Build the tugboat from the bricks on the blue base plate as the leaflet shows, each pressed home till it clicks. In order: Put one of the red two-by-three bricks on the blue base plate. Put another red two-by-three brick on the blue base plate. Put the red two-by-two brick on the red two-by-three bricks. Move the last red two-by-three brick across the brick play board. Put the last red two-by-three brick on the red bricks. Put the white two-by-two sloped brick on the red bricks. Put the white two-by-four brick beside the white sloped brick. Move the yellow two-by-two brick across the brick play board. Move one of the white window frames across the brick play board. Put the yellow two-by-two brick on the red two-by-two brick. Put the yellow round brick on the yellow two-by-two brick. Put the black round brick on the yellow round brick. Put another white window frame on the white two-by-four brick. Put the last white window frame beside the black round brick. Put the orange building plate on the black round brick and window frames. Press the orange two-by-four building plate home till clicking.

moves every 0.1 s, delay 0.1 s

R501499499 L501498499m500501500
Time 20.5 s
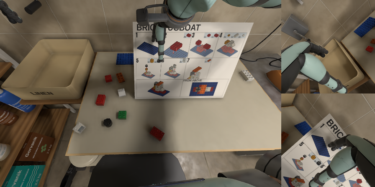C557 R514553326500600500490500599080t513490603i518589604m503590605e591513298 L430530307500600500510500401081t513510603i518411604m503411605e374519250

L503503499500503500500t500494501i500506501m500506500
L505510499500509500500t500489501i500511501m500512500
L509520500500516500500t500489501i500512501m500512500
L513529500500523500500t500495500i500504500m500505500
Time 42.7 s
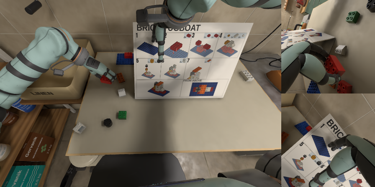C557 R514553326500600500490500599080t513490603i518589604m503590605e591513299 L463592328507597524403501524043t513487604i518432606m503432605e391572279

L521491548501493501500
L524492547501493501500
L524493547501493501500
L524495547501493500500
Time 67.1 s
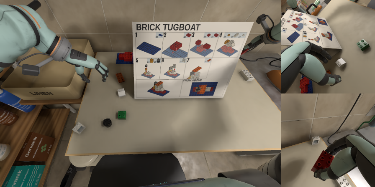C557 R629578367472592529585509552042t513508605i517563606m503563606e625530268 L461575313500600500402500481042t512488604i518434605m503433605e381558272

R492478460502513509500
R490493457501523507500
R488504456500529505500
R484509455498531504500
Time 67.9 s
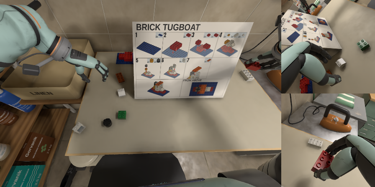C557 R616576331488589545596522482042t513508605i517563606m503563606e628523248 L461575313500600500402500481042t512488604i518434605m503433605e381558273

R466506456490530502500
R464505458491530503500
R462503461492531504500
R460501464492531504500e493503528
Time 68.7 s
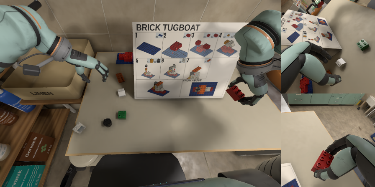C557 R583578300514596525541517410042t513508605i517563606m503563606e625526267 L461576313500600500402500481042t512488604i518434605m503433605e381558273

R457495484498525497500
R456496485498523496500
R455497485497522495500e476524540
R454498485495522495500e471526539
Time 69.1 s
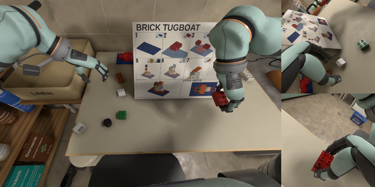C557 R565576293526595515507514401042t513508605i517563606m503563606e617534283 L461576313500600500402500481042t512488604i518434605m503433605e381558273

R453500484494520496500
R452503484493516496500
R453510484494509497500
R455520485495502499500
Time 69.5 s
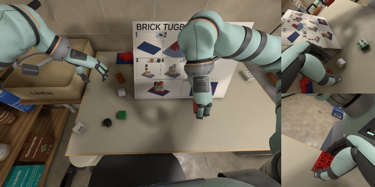C557 R545576286535594499482506402042t513508605i517563606m503563606e603547299 L461575312500600500402500481042t512488604i518434605m503433605e381557272

R464533490496498501500
R479545497498498502500
R491545501499499503500
R497535502500500503500
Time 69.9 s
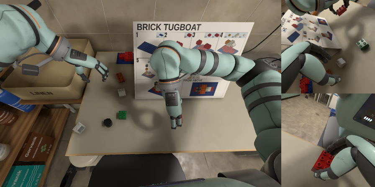C557 R532592283535593495484500401042t513508605i517563606m503563606e589562306 L461575312500600500402500481042t512488604i518434605m503433605e382557272

R499521501
R500508500501500501500
hold
hold
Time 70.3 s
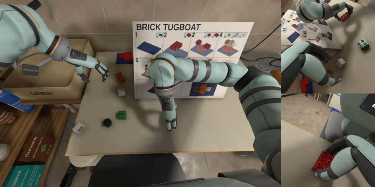C557 R531600284533594495484500401042t513508605i517563606m503563606e589566305 L461575312500600500402500481042t512488604i518434605m503433605e381557272

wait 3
R501499499
hold
hold
R501503498
R501507497
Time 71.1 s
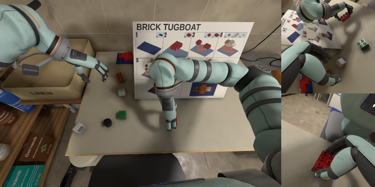C557 R531600284533594495484500401042t513508605i517563606m503563606e589566305 L461575312500600500402500481042t512488604i518434605m503433605e381557272

R501507497
R500507497501501500500
R500507498
R501506499
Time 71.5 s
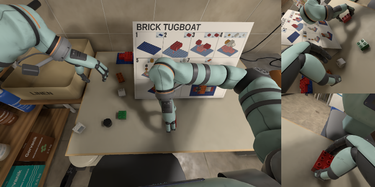C557 R532604283533594495484501401042t513508605i517563606m503563606e590568304 L461575312500600500402500481042t512488604i518434605m503433605e381557272

R501503499
hold
hold
Rt500509499i500494499m500496499
Rt499500500i500499500m500499500
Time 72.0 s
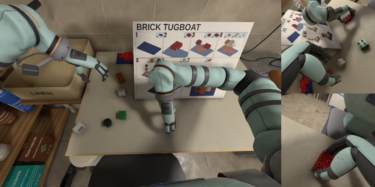C557 R532606283533594495483501401042t513508605i517563606m503563606e590569303 L461575312500600500402500481042t512488604i518434605m503433605e381557272

R500499499t500499500i500501500m500501500
Rt500499500i500502500m500502500
Rt500499500i500503500m500503500
Rt500498500i500503500m500503500
Rt500493500i500511500m500511500
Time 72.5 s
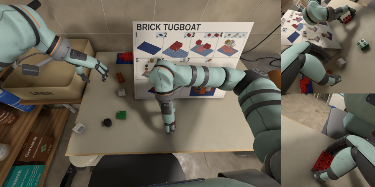C557 R532606283533594495483501401048t512505605i517565606m503566606e590569303 L461575312500600500402500481042t512488604i518434605m503433605e381557272

Ri500512500m500511500
Rt500497500
hold
Rt500501500
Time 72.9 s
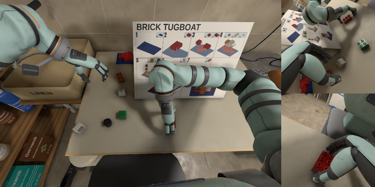C557 R532606283533594495483501401065t512500605i517577606m503577606e590569304 L461575312500600500402500481042t512488604i518434605m503433605e381557272

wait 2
R501489499
R502478500500503501500
R506470506501514503500e517496492
R513467513501524505500
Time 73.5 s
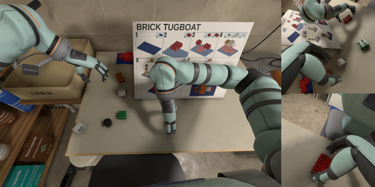C557 R532601283532594495482501402064t512500605i517578606m503577606e591567304 L461575312500600500402500481042t512488604i518434605m503433605e381557272

R521470520502528506500
R526475525503530506500
R528478528504530506500
R528480529504530505500
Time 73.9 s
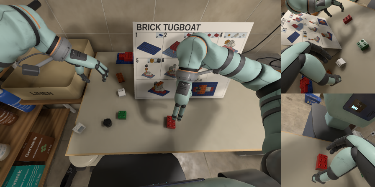C557 R539589292520597487444501417064t512500605i517578606m503577606e606565294 L461575312500600500402500481042t512488604i518434605m503433605e381558272

R527481528505529504500
R527481528506529503500
R527481528506529503500e519495474
R527482528506529502500e515496477
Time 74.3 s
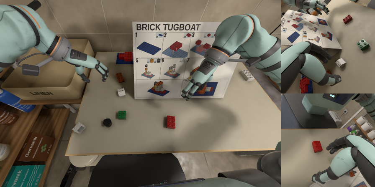C557 R549582303508599488416500445064t512500605i517578606m503577606e620560280 L461575313500600500402500481042t512488604i518434605m503433605e381558272

R527486528506529501500
R525490527507528501500
R517500518506523500500
R508508508504515500500
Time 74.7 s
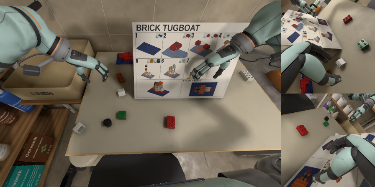C557 R563575318500600496400500493064t512500605i517578606m503577606e626558270 L461576313500600500402500481042t512488604i518434605m503433605e381558273

R502506502502507500500
hold
R499500498
hold
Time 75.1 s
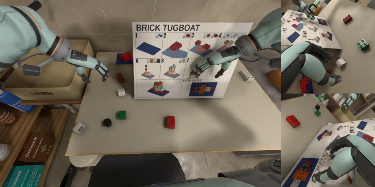C557 R565578321499600500400499507064t512500605i517578606m503577606e627560267 L461576313500600500402500481042t512488604i518434605m503433605e381558273

hold
L507499499499501498500
L525502499496504496500
L550505497493507493500e529506530
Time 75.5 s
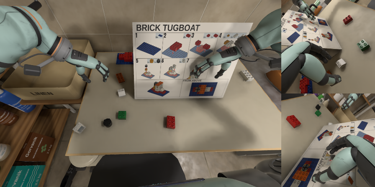C557 R565578321500600500400500507064t512500605i517578606m503577606e627560267 L462576313501600499402501482042t512488604i518434605m503433605e382558273

L573508493491509492500e543502540
L589512484489512494500e557499545
L597517471489513497500e569494543
L593523461492513500500e573488535
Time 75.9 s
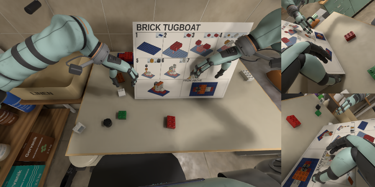C557 R565578321500600500400500507064t512500605i517578606m503577606e627560266 L492580309509598484400508495042t512488604i518434605m503433605e401559290

L579527456495512503500e571485525
L559528458497509505500e562487516
L539524467500507505500e546490508
L520515481501504503500e527494503
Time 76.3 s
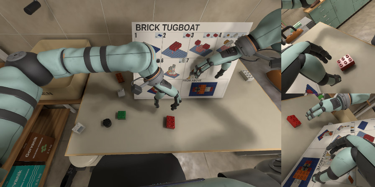C557 R565578320500600500400500507064t512500605i517578606m503577606e627560266 L526592291499596474401503512042t512488604i518434605m503433605e430552302

L506504492
R498498499
hold
L500499499
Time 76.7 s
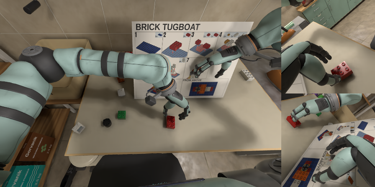C557 R565577320500600500400500507064t512500605i517578606m503577606e627560267 L531596286495597474401500516042t512488604i518434605m503433605e438550302

Lt500503500i500497500m500497500
Lt500508500i500492500m500492500
hold
hold
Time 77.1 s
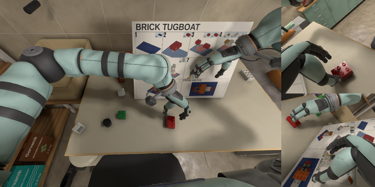C557 R565577320500600500400500507064t512500605i517578606m503577606e627560267 L531596287496597474401500516047t512491604i518431605m503431605e438551302

hold
hold
hold
hold
L499504497t500494500i500505500m500505500
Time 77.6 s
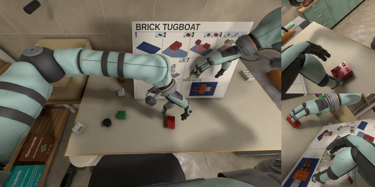C557 R565577320500600500400500507064t512500605i517578606m503577606e627560267 L531596287496597474401500516058t512496604i518426605m503426605e438551302

L499510496500499500500
L498514495m500505500
L498515495t500495500i500505500m500505500
L499513495t500496500i500505500m500505500
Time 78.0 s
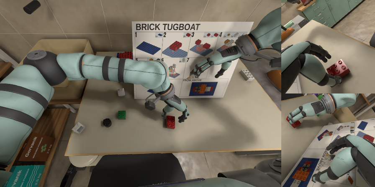C557 R565577320500600500400500507064t512500605i517578606m503577606e627560267 L531601285496597474401500515047t512491604i518431605m503431605e438553302

L499511495t500496500i500505500m500505500
L499505497t500496500i500505500m500505500
Lt500496500i500505500m500505500
Lt500496500i500505500m500505500
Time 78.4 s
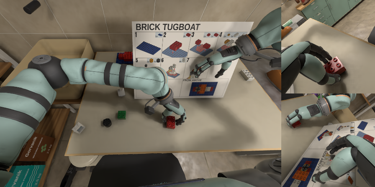C557 R565577320500600500400500507064t512500605i517578606m503577606e627560267 L531605284496597474401500515038t513486604i518436605m503436605e438556302

Lt500496500i500505500m500505500
L499499499t500496500i500505500m500505500
Lt500501500i500506500m500505500
L499497499t500496499i500503499m500501499
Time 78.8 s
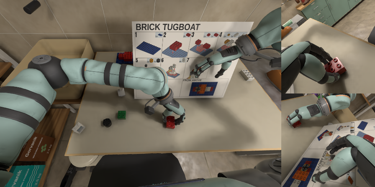C557 R565577320500600500400500507064t512500605i517578606m503577606e627560267 L531605284496597474401500515029t513483605i518442606m503442605e438556302

L497489499500498499500t501489498i500506498m500502499
L493480499500496499500t502481496i500508498m500502499
L479475501500491499500i500509498m500504499
L464476504499486497500t501483496i499511497m500506498
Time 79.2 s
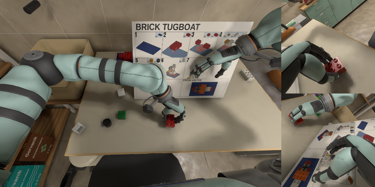C557 R565577320500600500400500507064t512500605i517578606m503577606e627560266 L529600284498597474401501510027t513482604i518442606m503442605e435553302

L453484506498485495500
L447493508497485494500
L446498510497485493500
L447500513497485492500
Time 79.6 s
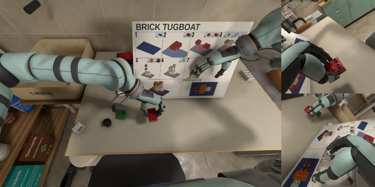C557 R565577320499600500400499507064t512500605i517578606m503577606e627560267 L509594288512595473401509486027t513481604i517443605m503442605e411550296

L450500518497484492500
L453500523498483493500
L458500531499481495500
L464499536499479497500
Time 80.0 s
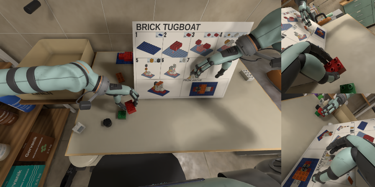C557 R565577321499600500400499507064t512500605i517578606m503577606e627560267 L488594298530592475410519461027t513481604i517443605m503442605e387553280

L470499540499477499500
L474499544499476501500
L479498546499476502500
L484497547498476503500
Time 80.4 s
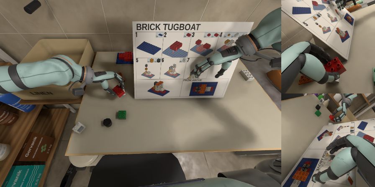C557 R565577321500600500400500507064t512500605i517578606m503577606e627560267 L476594317538591486429519432027t513481604i517443605m503442605e379551271

L487496549498477504500e512491515
L490496550499480504500
L493495551499482504500
L495496551498483505500
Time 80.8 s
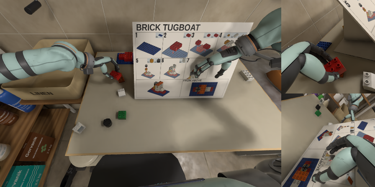C557 R565578321500600500400500507064t512500605i517578606m503577606e627560267 L470594340537593495453513413027t513481604i517443605m503442605e383548276

L498495551498483505500
L501495551498484505500
L504496551497485505500
L509497549497486504500
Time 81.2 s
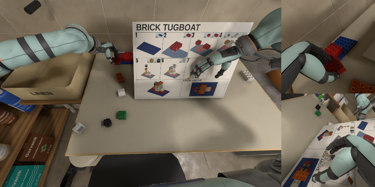C557 R565578321500600500400500507064t512500605i517578606m503577606e627560266 L469592363532595498475506403027t513481604i517443605m503442605e395546287

L521499544498486503500
L532502536499485503500
L542505524499487503500
L548506512499491502500e559500514
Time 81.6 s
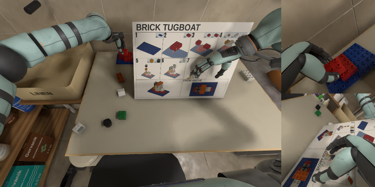C557 R565578320500600500400500507064t512500605i517578606m503577606e627560266 L479593381528596499496501400027t513481604i517443605m503442605e416546298

L541506504
L528505500501499501500
L514503499
hold
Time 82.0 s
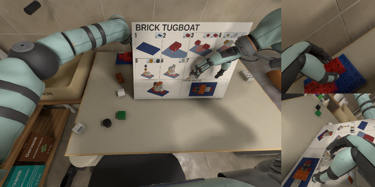C557 R565578320500600500400500507064t512500605i517578606m503577606e627560266 L494597384526596500502499400027t513481604i517443605m503442605e434547302

L500498498
hold
L500498498
L501500499
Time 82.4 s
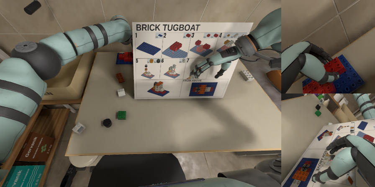C557 R565578320500600500400500507064t512500605i517578606m503577606e627560266 L495597384526597500502500400027t513481604i517443605m503442605e436548302

L502503499501501499500
L501506499
L499508499
L499508498
